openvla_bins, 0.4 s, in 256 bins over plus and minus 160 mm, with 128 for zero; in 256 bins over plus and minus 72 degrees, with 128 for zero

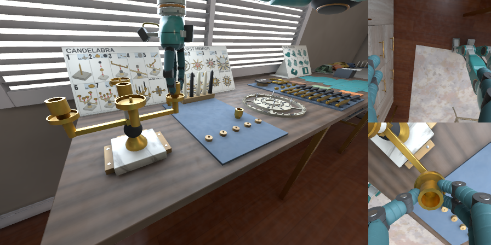R -26 -97 363, 0 87 50, 18 -49 85, 21, tips 0 -20 145, 12 18 147, -12 18 146. L -452 24 -283, 0 87 50, 83 -28 48, 126, tips 0 75 145, 12 -74 147, -12 -74 147. Base. Head -34 30. Camera 276, 0 -87 -50

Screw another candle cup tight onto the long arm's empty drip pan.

128 128 129 128 199 169 13 128 128 128 128 128 128 128 128 128 128 128 128 128 128 128 255 128 128 128 128 128 128 128 128 128 128 128 128 128 128
